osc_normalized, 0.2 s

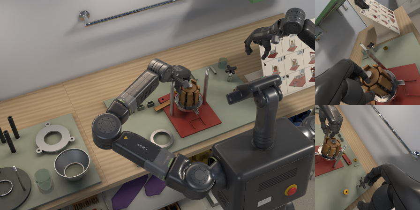R 460 -260 283, 0 0 -100, 87 50 0, 43, tips 15 18 124, 23 76 125, 6 76 125, -9 40 66, -21 39 59. L 503 41 179, 4 -10 -99, -44 89 -11, 8, tips 15 -30 125, 15 -63 125, 6 -43 74, -10 -41 66, -21 -39 60. Base. Camera -571 635 1434, 61 -28 -74, -42 -91 -1

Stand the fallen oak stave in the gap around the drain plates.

[0.000, 0.000, 0.000, 0.000, 0.000, 0.000, 0.11, 0.000, 0.000, 0.000, 0.000, 0.000, 0.000, 0.000, 0.000, 0.000, 0.000, 0.000, 0.000, 0.000, 0.000, 0.000, 0.006, -0.006, 0.044, -0.006, 0.007, 0.021, 0.80, -0.001, 0.011, 0.000, -0.002, -0.011, 0.000, 0.000, 0.000, 0.000, 0.000, 0.000, 0.000, 0.000, 0.000, 0.000, 0.000, 0.000, 0.000]
